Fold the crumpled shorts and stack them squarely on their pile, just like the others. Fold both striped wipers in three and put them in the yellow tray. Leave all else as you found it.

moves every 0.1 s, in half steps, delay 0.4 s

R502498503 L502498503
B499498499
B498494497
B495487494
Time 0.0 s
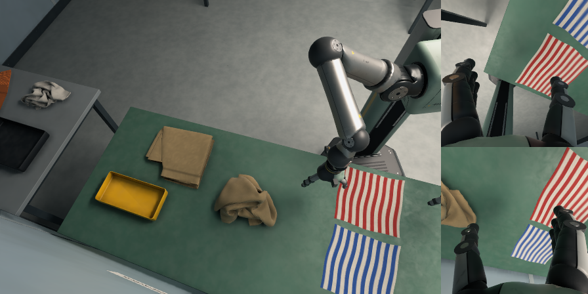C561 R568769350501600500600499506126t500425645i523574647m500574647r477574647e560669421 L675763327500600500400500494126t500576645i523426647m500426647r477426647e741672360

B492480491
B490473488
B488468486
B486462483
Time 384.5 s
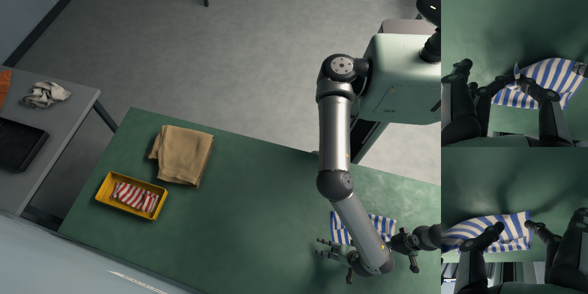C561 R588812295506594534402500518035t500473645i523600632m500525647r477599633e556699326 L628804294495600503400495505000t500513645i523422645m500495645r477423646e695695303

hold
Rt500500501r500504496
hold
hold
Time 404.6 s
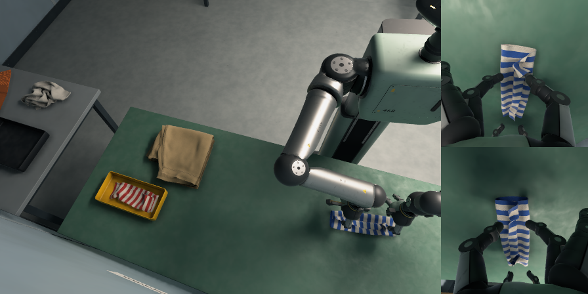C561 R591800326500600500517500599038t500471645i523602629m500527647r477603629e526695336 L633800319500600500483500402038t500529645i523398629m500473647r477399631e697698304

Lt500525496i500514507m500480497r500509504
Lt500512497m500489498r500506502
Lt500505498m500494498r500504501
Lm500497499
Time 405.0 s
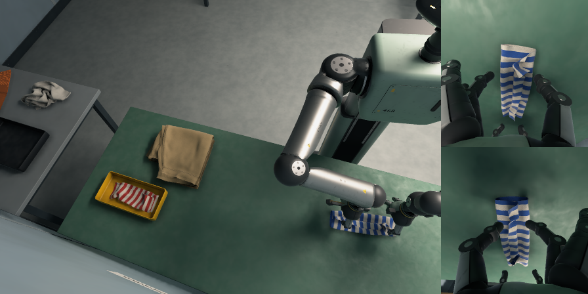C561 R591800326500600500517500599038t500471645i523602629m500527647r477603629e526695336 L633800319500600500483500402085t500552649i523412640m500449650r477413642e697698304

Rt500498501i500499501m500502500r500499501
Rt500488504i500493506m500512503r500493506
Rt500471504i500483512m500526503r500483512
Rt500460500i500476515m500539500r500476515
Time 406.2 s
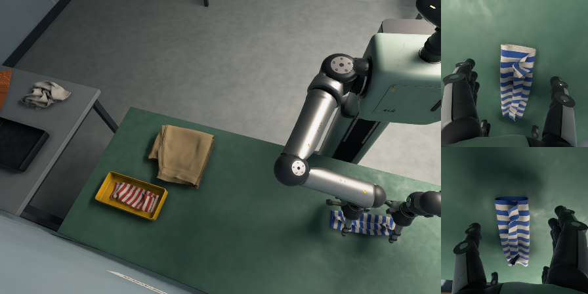C561 R591800326500600500517500599126t500427646i523575646m500570648r477575646e526695336 L633800319500600500483500402126t500575645i523426647m500426647r477426647e697698304

R503514524 L496514524
R503516524e504510500 L496518524
R505520523e502510499 L498520520
R504522521 L500522516
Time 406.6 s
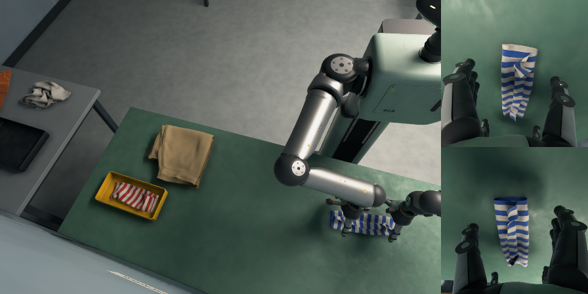C561 R591801327500600500517500599126t500424645i523574646m500574647r477574646e526696336 L633800320500600500483500402126t500575645i523426647m500426647r477426647e697698304

R504520518 L502522515
R503516512 L502518511
R501512509 L501512506
hold
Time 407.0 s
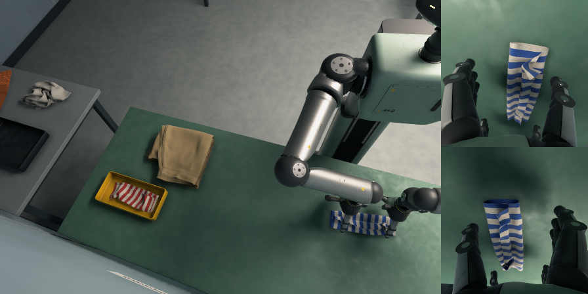C561 R592805332500600500517500599126t500424645i523574646m500574647r477574646e527698336 L632804325500600500483500402126t500575645i523426647m500426647r477426647e695702304

hold
hold
R502502503t500504499i500496500m500496499r500496500 L501500506t500497500i500504500m500504500r500504500
R501504506t500507499i500492500m500493499r500492500 L501502509t500493500i500507500m500507500r500507500
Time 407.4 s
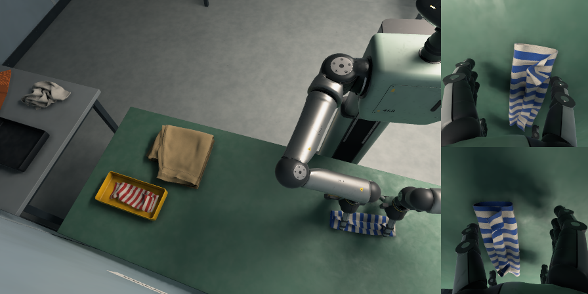C561 R592808335500600500517500599126t500424645i523574646m500574647r477574646e528701336 L632809327500600500483500402126t500575645i523426647m500426647r477426647e694705305

R501504506t500509499i500490500m500491499r500490500 L502504511t500490500i500510500m500509500r500509500
R501504506t500510500i500490500m500491500r500490500 L502502508t500489500i500510500m500510500r500510500
R501504506t500509500i500490500m500490500r500490500 L502502508t500491500i500510500m500510500r500510500
R501504506t500508500i500490500m500489500r500490500 L502502508t500493500i500510500m500511500r500511500
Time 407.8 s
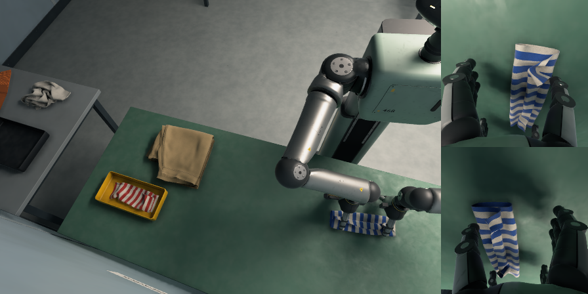C561 R592809335500600500517500599126t500427645i523571647m500571647r477572647e528702336 L632809327500600500483500402126t500574645i523428647m500429647r477429647e694705305

R501502506t500507500i500489500m500489500r500489500 L503502510t500494500i500511500m500511500r500511500
R501500506t500506500i500489500m500489500r500489500 L505500509t500494500i500511500m500511500r500511500
R502500508t500507500i500489500m500489500r500489500 L507500507t500493500i500511500m500511500r500511500
R502500508t500508500i500488500m500488500r500489500 L507500507t500492500i500511500m500511500r500511500
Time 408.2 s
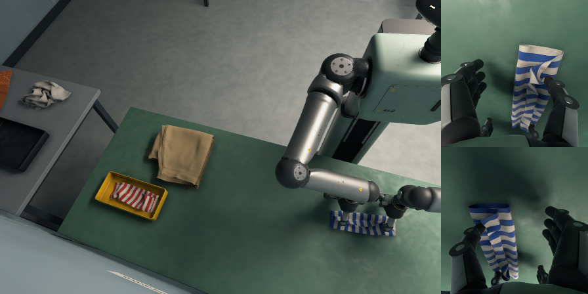C561 R592810336500600500517500599104t500438645i523558647m500559647r477559647e528703336 L633810329500600500483500402103t500562646i523441647m500441647r477441647e694706305

R500500507t500509500i500488500m500488500r500488500 L509500506t500491499i500511500m500511500r500511500
R500500507t500509500i500489500m500489500r500489500 L509500506t500491499i500511500m500511500r500511500
R500500507t500510500i500495500m500495500r500495500 L509500506t500490500i500505500m500505500r500505500e502494499
R500498507t500510499i500496500m500496500r500496500 L510500505t500490500i500505500m500504500r500504500
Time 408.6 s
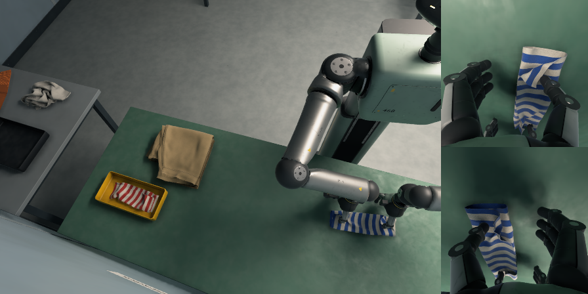C561 R593811337500600500517500599083t500445645i523545647m500546647r477546647e528703336 L634810330500600500483500402083t500555646i523454647m500454647r477454647e695707305

R500498507t500510499i500498500 L510498505t500490500
R500498507t500505500i500499500m500499500r500499500 L510496505t500498500i500501500m500501500r500501500
R500498507t500506499i500494499m500495499r500495499 L510496505t500493499i500506499m500506499r500506499
R500498507t500501500i500499500m500499500r500499500 L509496504t500499500i500501500m500501500r500501500
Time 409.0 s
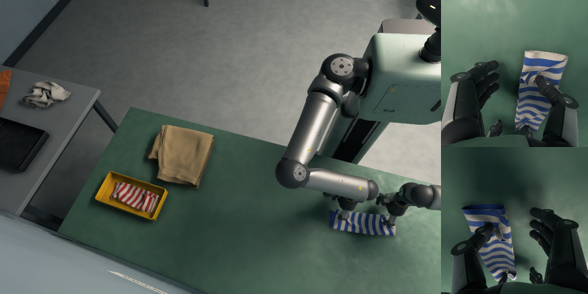C561 R592811338500600500517500599062t500455645i523535647m500535647r477535647e528704337 L635811331500600500483500402063t500545645i523464647m500465647r477465647e696706305

R500496507t500504500i500501500 L509496504t500496500
R500496507 L510496505t500497500i500498500
R500494507m500501500 L510496505m500499500r500499500
R500494507t500501500 L510496505
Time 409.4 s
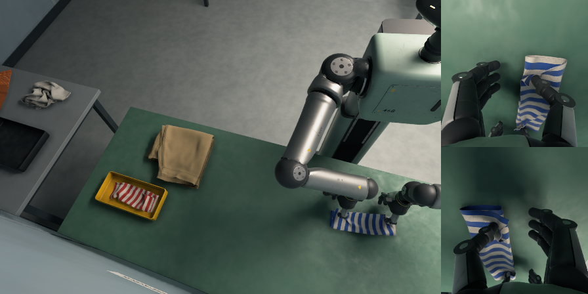C561 R592811339500600500517500599052t500463645i523531646m500532646r477532646e528704337 L638810332500600500483500402053t500538645i523469647m500468647r477468647e698706306

R500496507 L509496506
R500496507 L509496506
R500496507 L508496505
R500496507 L508496505
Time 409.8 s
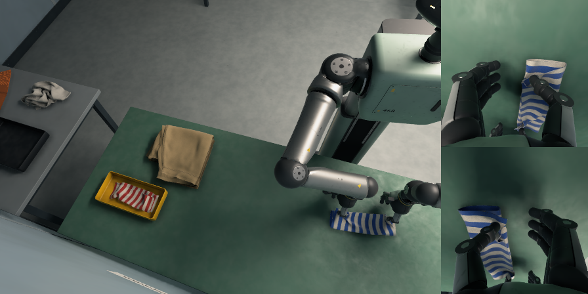C561 R592810341500600500517500599050t500465645i523533647m500533647r477532647e527704337 L640810332500600500483500402051t500536645i523467647m500467647r477467647e700705306

R500498507 L509498506
R501498509 L510498508
R501496509 L508498509
R502496508 L505496509
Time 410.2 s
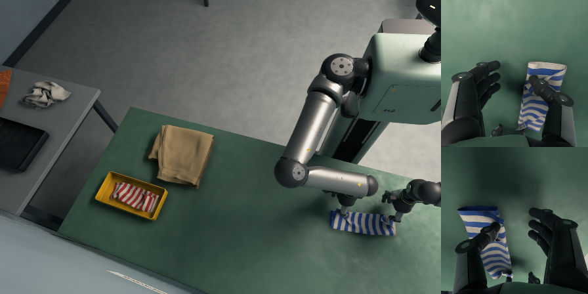C561 R592809342500600500517500599050t500465645i523533647m500533646r477532647e527703337 L641809333500600500483500402051t500535645i523467647m500467647r477467647e701705306

R501498506 L504498507
hold
hold
hold
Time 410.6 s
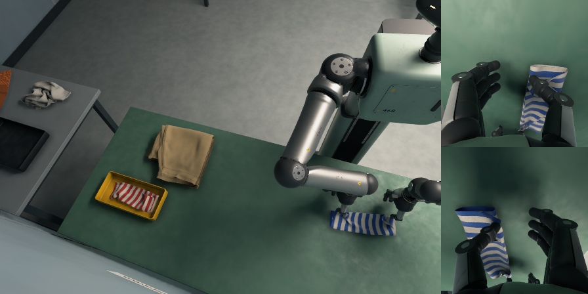C561 R592809343500600500517500599050t500465645i523533647m500533646r477532647e527704337 L643809335500600500483500402051t500535645i523467647m500467647r477467647e703705306

R502496499t500501500i500499500m500499500r500499500 L497490499t500499500i500501500m500502500r500501500
Rm500499500 L493482497m500501500
R503494498t500507499i500496500m500496500r500496500 L487480494t500492498i500504499m500504499r500504499
R502494496t500501500i500499500m500499500r500498500 L480482494t500499500i500501500m500502500r500502500
R504494495t500503500i500498500m500498500r500498500 L470486493t500497500i500502500m500502500r500502500
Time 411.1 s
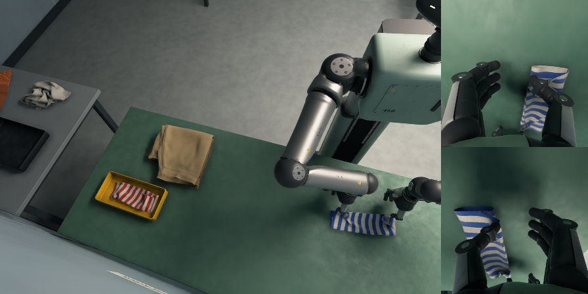C561 R592809344500600500517500599050t500465645i523533647m500533646r477532647e527704337 L643809335500600500483500402051t500535645i523467647m500467647r477467647e703705306

R504496495t500500501 L464492494t500489498i500506499m500507499r500506499
R504498495 L460496496t500500501i500501500m500501500r500501500
R504502495 L461500498m500499500r500499500
R503504498 L463506501t500505501
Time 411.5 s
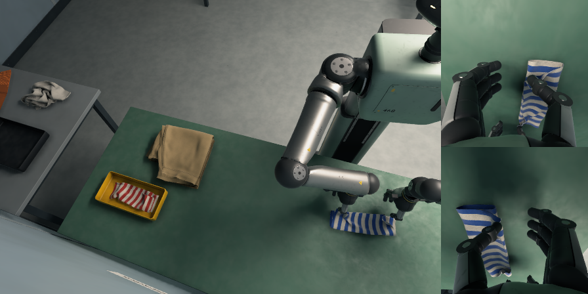C561 R593808343500600500517500599044t500468644i523531647m500531647r477530647e527703337 L641805334500600500483500402044t500531644i523469646m500470646r477469646e701703305

R504506500 L467512504
R503508501 L478518502
R503506501 L489522502
R501504502 L499522503500500500500
